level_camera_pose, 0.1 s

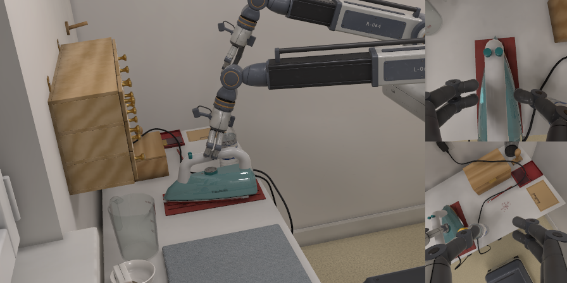R -15 549 1860, -47 88 1, 25 13 96, 49, tips 0 -34 145, 12 33 146, -12 33 146. L -94 726 1596, -38 92 -8, -4 7 100, 47, tips 0 33 129, 12 -31 130, -12 -32 131. Camera 867, -4 39 92, 99 11 0
R496637715453588501525513596049t500500500i500500500m500500500 L477681649462592492496507600047t500500500i500500500m500500500

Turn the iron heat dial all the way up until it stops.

R496637715453588501525513596050t500499500i500501500 L477671649461592493495506600047t500500501
